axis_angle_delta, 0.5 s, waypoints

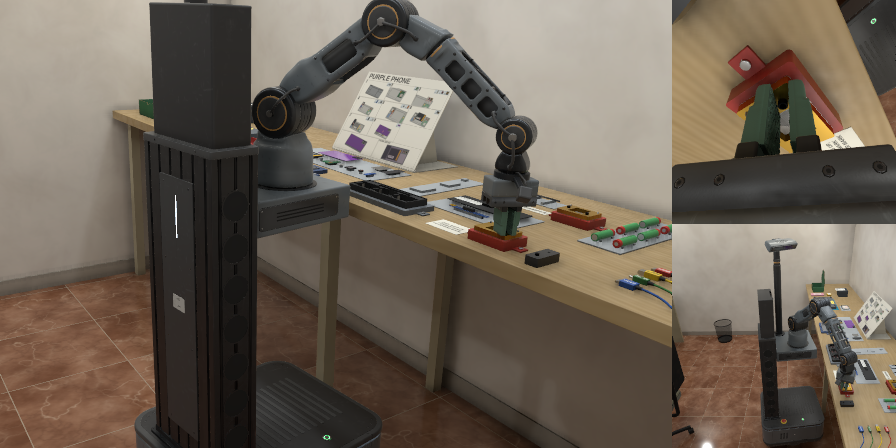R 240 -484 42, -1 0 -100, -83 56 0, 12. Base. Camera -894 -1142 422, 67 68 -29, 72 -69 4

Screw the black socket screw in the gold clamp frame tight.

position: 0.0 0.0 0.0; rotation: 0.00 0.00 -1.00 0.5; gripper: 0.0
base: 0.0 0.0 0.0
